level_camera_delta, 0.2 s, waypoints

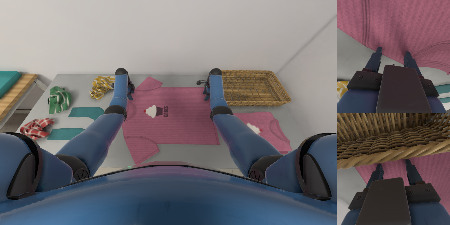R 302 727 574, 0 100 0, -1 0 -100, 60. L -304 727 577, 0 100 0, -1 0 -100, 60. Base. Head 0 60. Camera 1549, 0 87 50, 100 0 0

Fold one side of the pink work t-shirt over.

R500508500500498500500 L500510500499499500500 B500500500
